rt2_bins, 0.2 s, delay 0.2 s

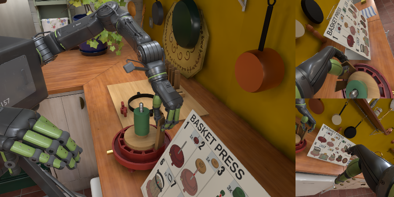R 478 -280 1223, 31 11 -94, 89 32 33, 96, tips 15 -12 123, 21 106 124, 4 106 125, -13 107 122, -28 104 102. L 596 53 1083, -11 -15 -98, -91 41 4, 7, tips 16 -35 124, 24 -57 125, 6 -57 126, -10 -43 56, -22 -42 51. Base. Camera 730 -478 1502, -28 81 -51, 95 32 -1

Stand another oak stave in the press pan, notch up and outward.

0 128 128 128 128 128 128 0 128 128 128 128 128 128 128 128 128 128 128 128 128 128 128 125 129 126 125 123 128 255 128 128 128 128 128 128 128 128 128 128 128 128 128 128 128 128 128 128
